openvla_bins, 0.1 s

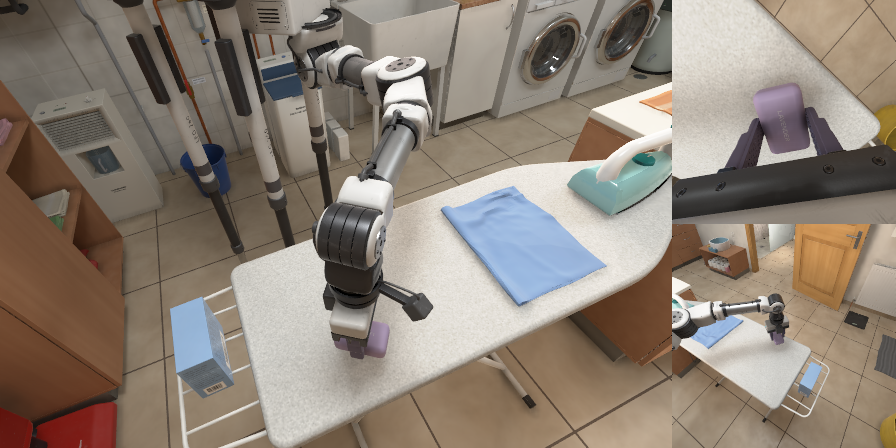R 40 170 548, 10 70 70, -26 70 -66, 52. Camera 1469, -9 -70 -71

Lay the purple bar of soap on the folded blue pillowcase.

143 120 135 128 128 128 111
